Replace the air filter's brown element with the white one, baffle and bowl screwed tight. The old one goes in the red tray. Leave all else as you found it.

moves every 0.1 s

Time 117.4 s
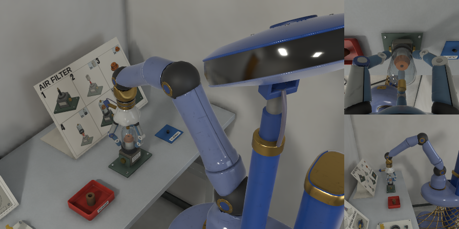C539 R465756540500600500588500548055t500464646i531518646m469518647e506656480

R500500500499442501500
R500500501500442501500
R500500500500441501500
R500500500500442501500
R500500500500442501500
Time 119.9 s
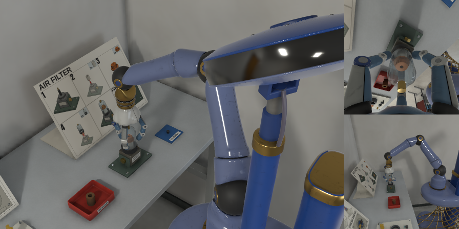C539 R465756540500600500579500439048t500468647i528516646m472516647e530662503

R500499499501500500500t500508500i493496500m507496500
R500500499500507500500t500504498i494496497m507496497
R500501499500526500500t500511495i486492493m514492493
R500500500500547499500t500516493i479489490m519488490
R500500500500557499500i480490491m518488491
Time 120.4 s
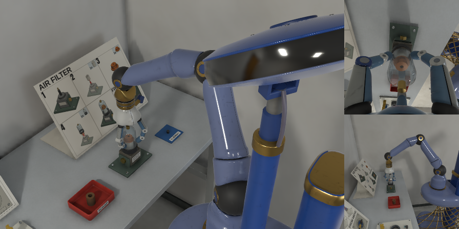C539 R465757540500600500543500410045t500469646i527514646m475515646e528660501

R500499500500558499500
R501499499500558499500i480491492
R501499499500558499500
R500499499500558499500
R500499499500558499500e492497493
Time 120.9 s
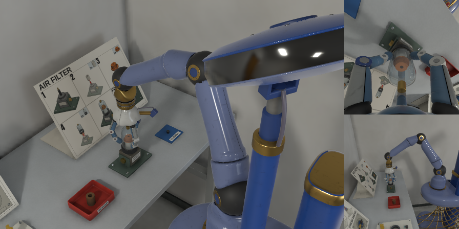C539 R465756540500600501442500419045t500469646i526515646m474515646e522657495

R500499499500558499500
R501499499499559499500
R500499499499558499500
R500499499500558499500
R500499499500558499500
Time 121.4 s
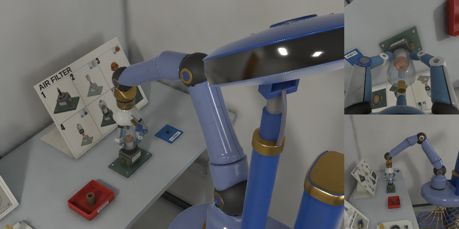C539 R465756541500600501401500512045t500469646i526515646m474515646e517656491

R500499499500558499500
R501499499499558499500
R500499499499559499500
R500499499500558499500
R500499499500558499500
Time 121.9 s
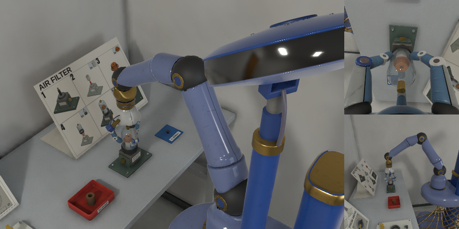C539 R465756541500600501463499593045t500470646i526515646m474515646e512656487

R500499499500558499500
R500499499500558499500i483489492m519487491
R501499499500558499500
R501499499500558499500
R500499499500558499500
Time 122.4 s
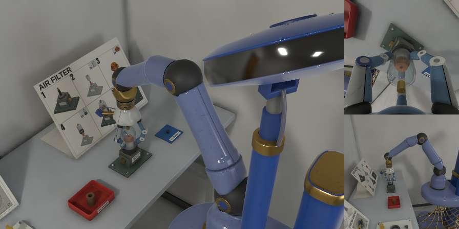C539 R465756541500600500564500577045t500469646i527515646m474515646e508656483

R500499499500558500500
R500499499500558500500
R500499499500558499500e494501495
R500499500500558499500i481490492m517487492
R500499500500557499500
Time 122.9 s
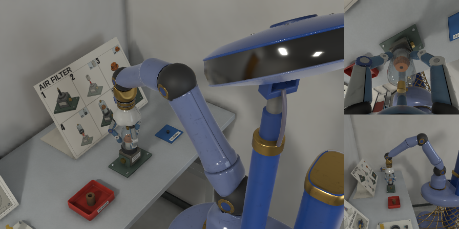C539 R465756540500600500598500482045t500469646i527514646m475516646e503656479

R500498500500552499500
R500499500500544499500i479493492m515484492
R501499500500533499500
R501499500500525500500i475499492m511479492
R502499501500514500500i473503491m509478492
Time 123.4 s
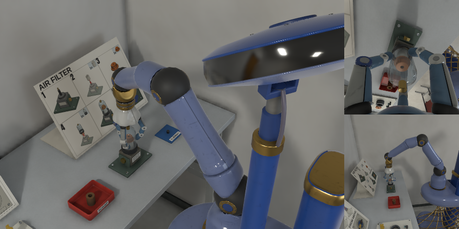C539 R465756540500600501569501428044t500470646i530506645m478520646e500657476

Ri471506491m508477492
Ri473509492m509475491
Ri474510492m510473491
Rt500511496i480505494m510481493
Rt500504499i494501499m504494499
Rt500499500i501500500m500501500
R500499499500501500500t500499500i501501500m499500500
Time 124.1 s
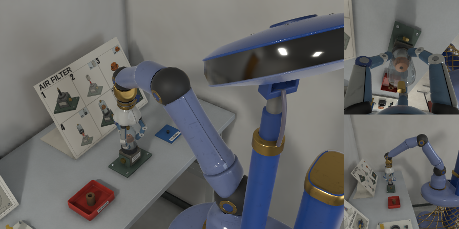C539 R465756541500600500568500427047t500468646i531505645m477522646e500657476

R500497499m500499500
R500490499m499499500
R500480500500502500500t500497500i502503500m496501500
R500468500t500490500i508509500m490503500
R500459500t500482500i513516500m485504500
